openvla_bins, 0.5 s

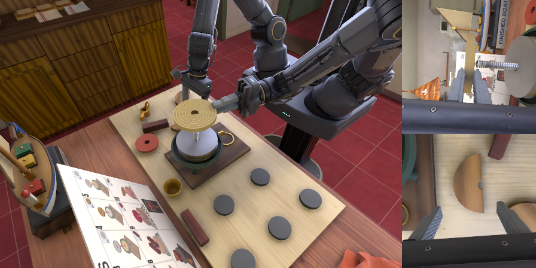R -28 -105 836, -12 77 63, -68 -53 51, 86. L 44 -74 629, -93 32 -20, 7 66 75, 13. Camera 640, -4 -67 -74

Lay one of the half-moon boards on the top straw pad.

124 153 148 128 127 126 199 128 135 134 128 130 126 0
